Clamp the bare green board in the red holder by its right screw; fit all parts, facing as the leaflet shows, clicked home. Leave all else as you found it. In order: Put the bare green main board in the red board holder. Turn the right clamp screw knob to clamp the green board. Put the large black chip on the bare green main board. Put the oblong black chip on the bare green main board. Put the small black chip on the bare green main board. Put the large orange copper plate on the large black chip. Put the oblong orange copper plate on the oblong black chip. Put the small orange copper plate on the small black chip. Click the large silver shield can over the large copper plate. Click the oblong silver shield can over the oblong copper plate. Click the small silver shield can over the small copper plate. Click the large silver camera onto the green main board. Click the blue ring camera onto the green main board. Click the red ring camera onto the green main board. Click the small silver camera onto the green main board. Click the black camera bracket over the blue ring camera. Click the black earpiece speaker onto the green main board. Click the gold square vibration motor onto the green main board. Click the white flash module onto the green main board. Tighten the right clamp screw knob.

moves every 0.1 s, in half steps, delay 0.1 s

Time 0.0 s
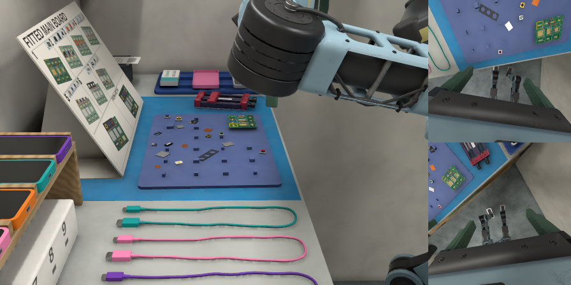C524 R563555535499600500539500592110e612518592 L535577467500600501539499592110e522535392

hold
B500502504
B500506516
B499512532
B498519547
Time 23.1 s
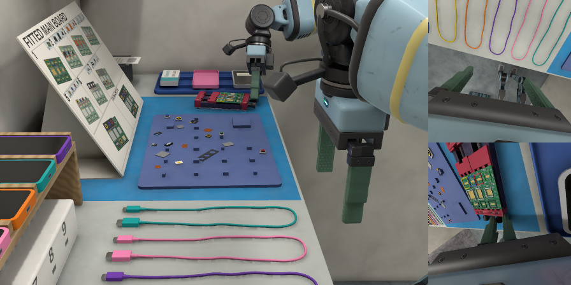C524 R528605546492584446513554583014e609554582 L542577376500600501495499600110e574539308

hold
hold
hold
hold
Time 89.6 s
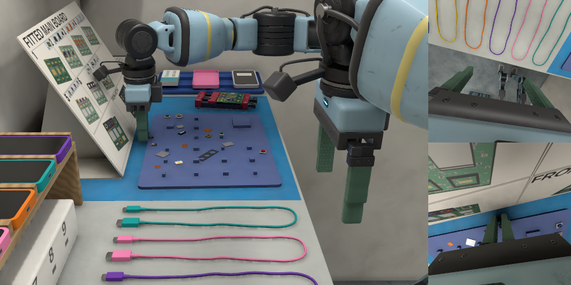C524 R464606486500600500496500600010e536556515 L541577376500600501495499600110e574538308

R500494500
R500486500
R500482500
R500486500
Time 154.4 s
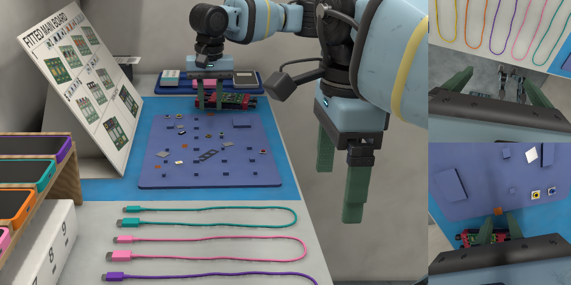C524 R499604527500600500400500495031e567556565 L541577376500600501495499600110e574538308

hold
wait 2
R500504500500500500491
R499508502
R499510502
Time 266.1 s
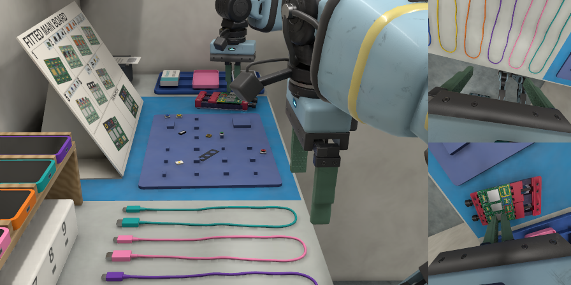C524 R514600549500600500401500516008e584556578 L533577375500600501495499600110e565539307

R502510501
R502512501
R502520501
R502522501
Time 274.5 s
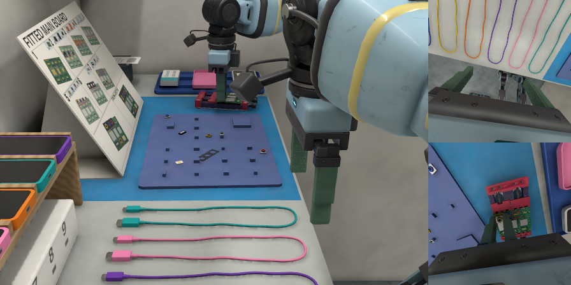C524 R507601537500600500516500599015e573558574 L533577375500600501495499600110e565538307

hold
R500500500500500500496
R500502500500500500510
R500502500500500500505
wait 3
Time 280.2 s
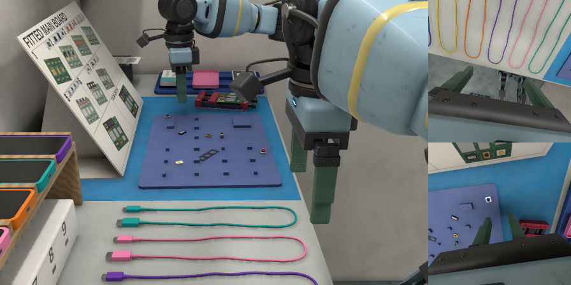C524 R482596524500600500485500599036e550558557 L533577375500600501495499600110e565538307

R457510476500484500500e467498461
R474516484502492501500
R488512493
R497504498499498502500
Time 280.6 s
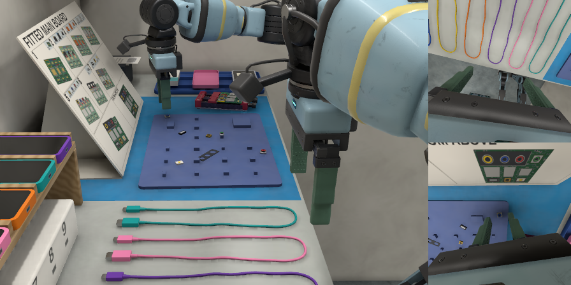C524 R472599517500600500472500596036e542557548 L533577375500600501495499600110e565538307

R500500500
hold
hold
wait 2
R506518502500510500482
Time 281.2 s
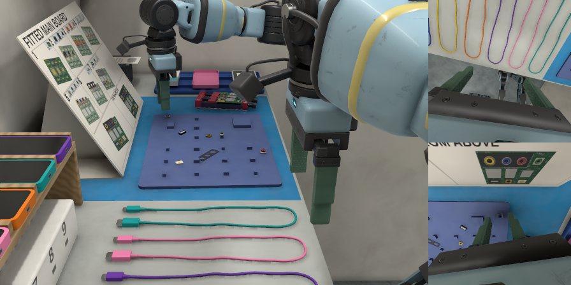C524 R472599517500600500471500596036e542557548 L533577375500600501495499600110e565538307

R510534503500518500500
R509536502500514500500
R503526500500506500500
R500512500
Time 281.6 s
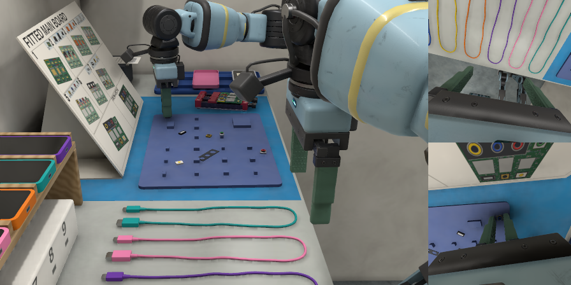C524 R473605518500600500480500598018e543560550 L533577375500600501495499600110e565538307

hold
hold
R500500500500500500497
hold
R500500500500500500497
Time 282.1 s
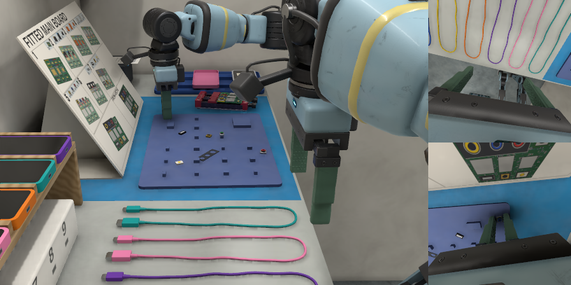C524 R473606518500600500481500598016e543561550 L533577375500600501495499600110e565538307

hold
R500500500500500500497
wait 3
R500498500
R500494500
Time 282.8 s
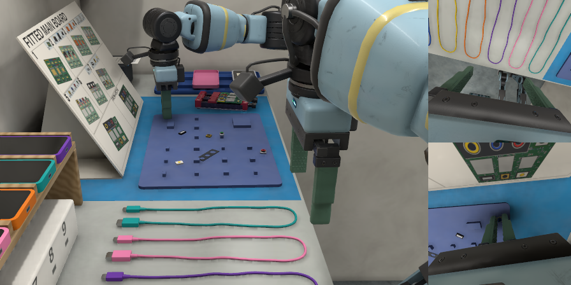C524 R473606518500600500481500598012e543561550 L533577375500600501495499600110e565538307

R500488500
R500484500
hold
R500496500
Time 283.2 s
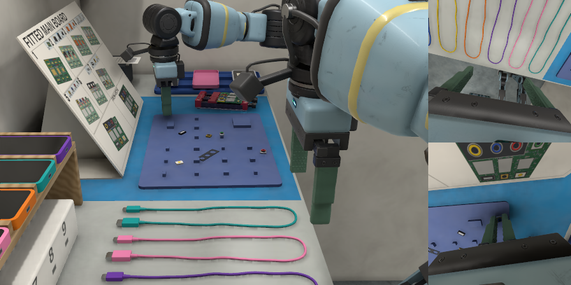C524 R473603518500600500481500598012e543560550 L533577375500600501495499600110e565538307

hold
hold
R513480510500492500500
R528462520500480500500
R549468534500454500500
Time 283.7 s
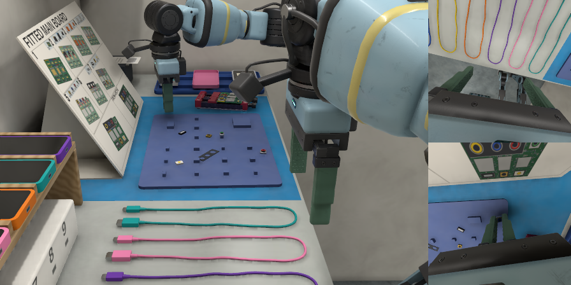C524 R474601518500600500478500598012e544559551 L533577375500600501495499600110e565538307

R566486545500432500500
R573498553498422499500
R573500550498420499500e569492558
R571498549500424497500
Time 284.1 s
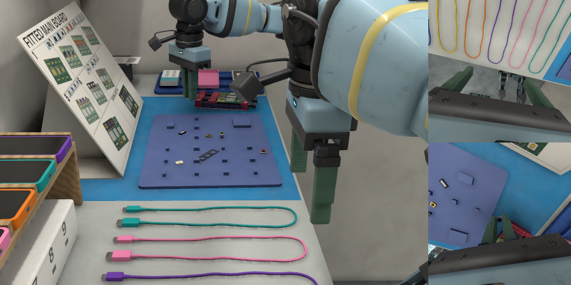C524 R489597529499600500433500574013e555558562 L533577375500600501495499600110e565538307

R568498546500426497496
R559502542498434499508
R549504534498446499500
R536508526498462499500
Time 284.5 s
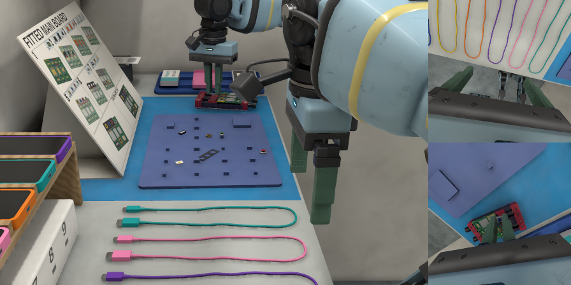C524 R503597539499600500405500531012e569557572 L533577375500600501495499600110e565538307

R525514517500478500500
R513512510501490498500
hold
hold
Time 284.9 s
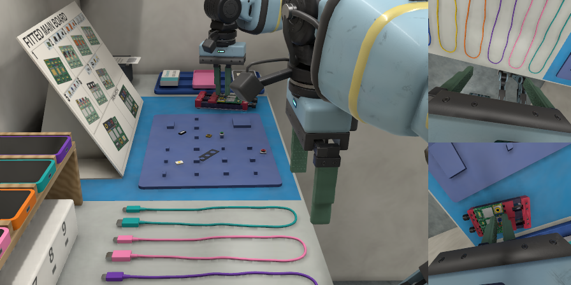C524 R507599542500600500401500516012e576557575 L533577375500600501495499600110e565538307

hold
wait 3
R500502500
R501504498
R501504498
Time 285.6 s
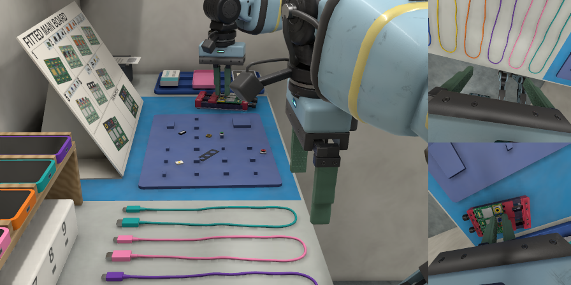C524 R507600542500600500401500516012e576557575 L533577375500600501495499600110e565538307

R500504500
R499506502
hold
R500502500
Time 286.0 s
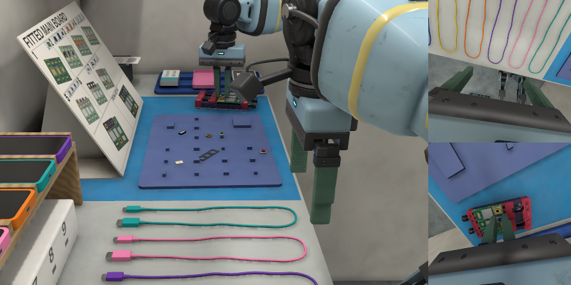C524 R507601542500600500401500516012e576557575 L533577375500600501495499600110e565538307

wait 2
R500502500499500502506
R500502500499500502510
R500502500500500500505
hold
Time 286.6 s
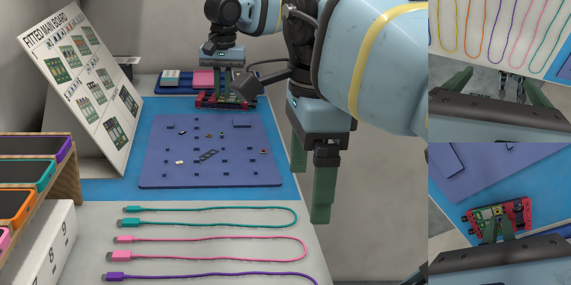C524 R507601542500600499401500516012e576557575 L533577375500600501495499600110e565538307

hold
hold
hold
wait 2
R500498500500500500508
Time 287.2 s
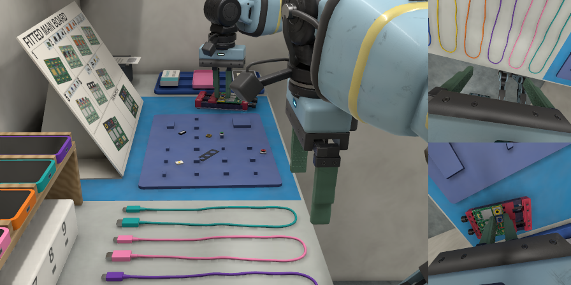C524 R507601542500600500401500516017e576557575 L533577375500600501495499600110e565538307

R500486500
R500476500
R500482500
hold
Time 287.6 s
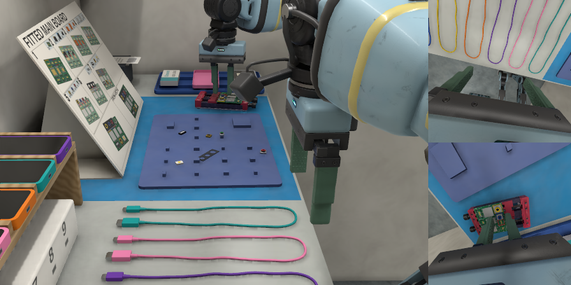C524 R507598542500600500401500516025e576557575 L533577375500600501495499600110e565538307

hold
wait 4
R500500500500500500475
hold
hold
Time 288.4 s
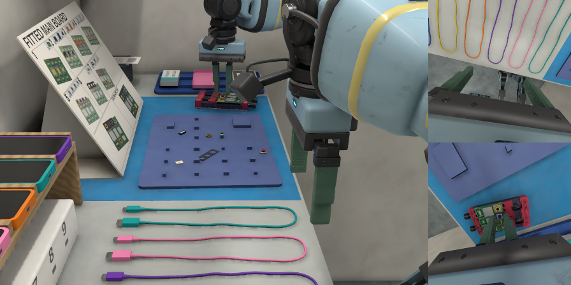C524 R507598542500600500401500516011e576556575 L533577375500600501495499600110e565538307

hold
R500502500
R500508500
R500512500
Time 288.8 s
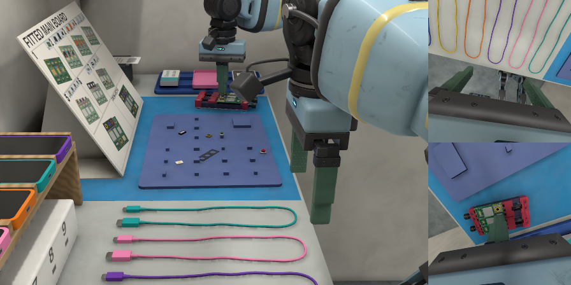C524 R507598542500600500401500516000e576557575 L533577375500600501495499600110e565538307

R500510500
R500510500
R502510501
R502512501
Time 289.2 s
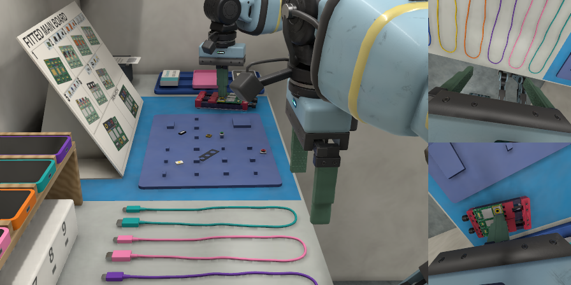C524 R507600542500600500401500516000e576557575 L533577375500600501495499600110e565538307

R502520501
R502522501
R502522501
hold
hold
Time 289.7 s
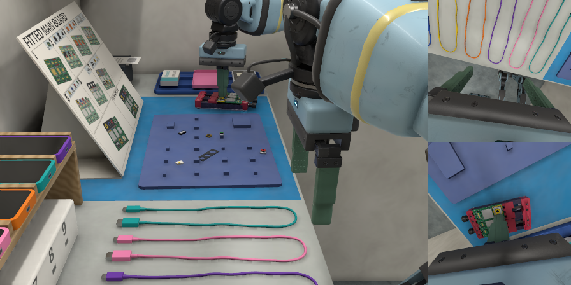C524 R507600542499600500401499516000e576557575 L533577375500600501495499600110e565538307

R500506500
R500490500500500497520
R499480494
R499476489
R499484492
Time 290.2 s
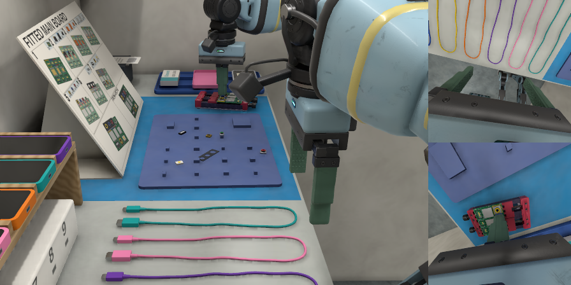C524 R507598541500600500401500516000e575557575 L533577376500600501495499600110e565538307

R498494496
hold
hold
hold
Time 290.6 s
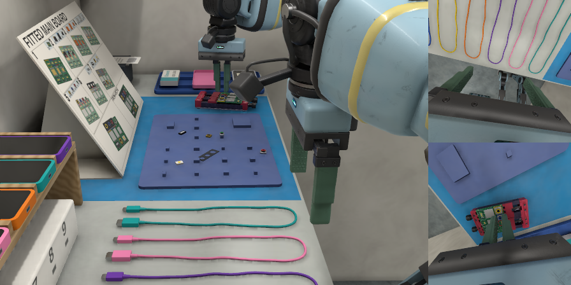C524 R507596540500600500401500516011e574557575 L533577375500600501495499600110e565538307

hold
hold
R510500465500500500516e494492498
R521500425
R527498396500502500500
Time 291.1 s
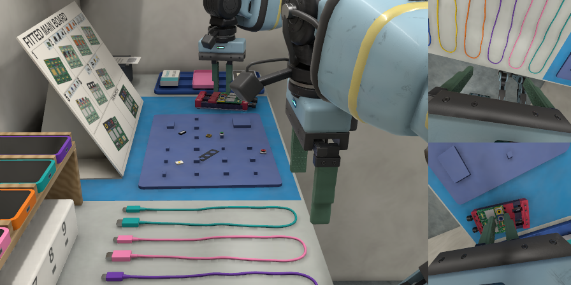C524 R508596538500600500401500517024e574556574 L533577376500600501495499600110e565538307

R530500386
R532500380500502500500
R532500380
R532500380500502500500e434502455
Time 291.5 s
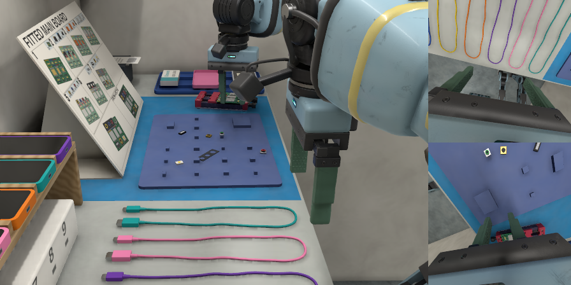C524 R513596517500600500402500518036e565557570 L533577375500600501495499600110e565538307

R534500381
R531498384500502500500
R530500388
R528502397
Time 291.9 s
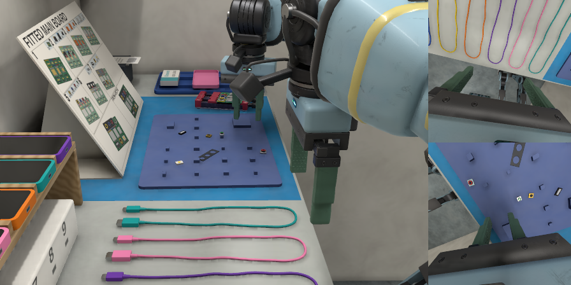C524 R521596488499600500402499519036e550558558 L533577375500600501495499600110e565538307

R523502413498502499500
R517510437e466500450
R511516460
R505512481
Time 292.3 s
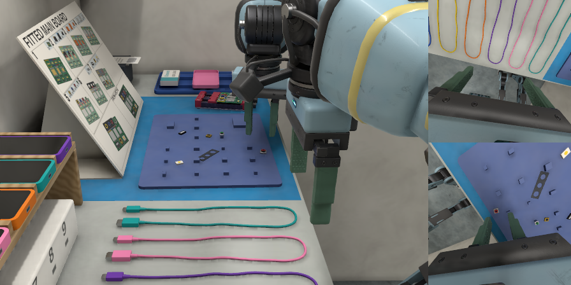C524 R527597469500600500402500520036e539559543 L533577375500600501495499600110e565538307

hold
hold
R500500500
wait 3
R502518507500494500482
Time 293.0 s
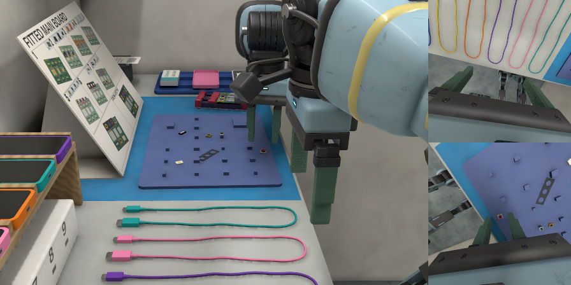C524 R527599466500600500402500520036e538560542 L533577375500600501495499600110e565538307

R504534514500488500500
R504534511
R501524506500496500500
R500514503
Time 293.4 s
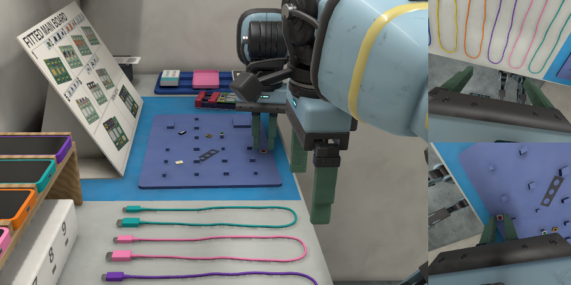C524 R528604468500600500401500515018e539563544 L533577375500600501495499600110e565538307

hold
hold
hold
R500500500500500500497
hold
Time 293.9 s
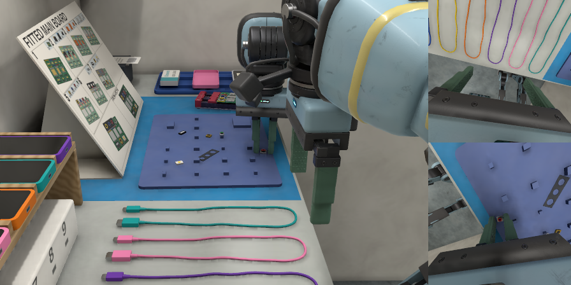C524 R528606469500600500401500514018e540563544 L533577375500600501495499600110e565538307

R500500500500500500497
hold
R500500500500500500497
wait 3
R500496500
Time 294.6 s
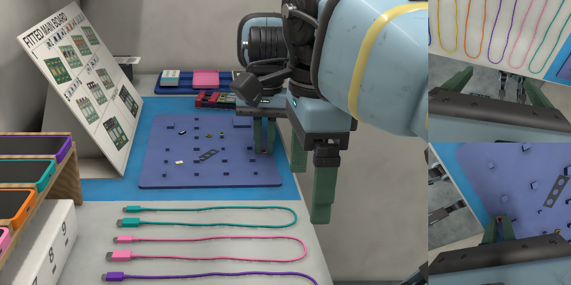C524 R528606469500600500401500514012e540563544 L533577375500600501495499600110e565538307

R498492499
R498488499
R500486500
R500490500
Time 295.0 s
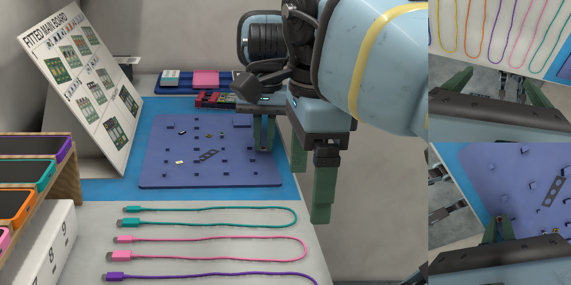C524 R528604469500600500401500514012e539563544 L533577375500600501495499600110e565538307

hold
hold
R495478519
R488462544
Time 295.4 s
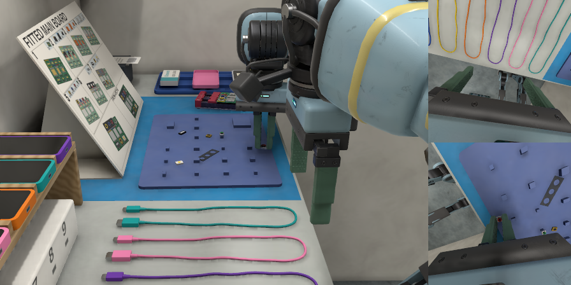C524 R528603469500600500401500514012e539562544 L533577375500600501495499600110e565538307

R482470577
R476488601500502500500
R473496611
R471498613e575488570
